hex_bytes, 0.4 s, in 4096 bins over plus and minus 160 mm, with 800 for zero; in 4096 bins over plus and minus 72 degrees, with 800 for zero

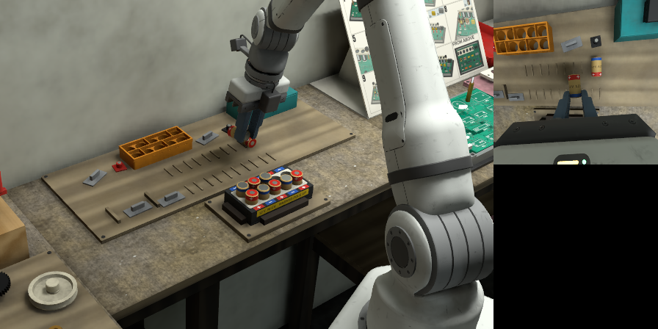R 38 781 1253, -18 98 4, 76 11 64, 21. Camera 848, 3 56 83, 100 -5 0

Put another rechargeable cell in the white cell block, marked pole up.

5AD7F46808394F6817E5E
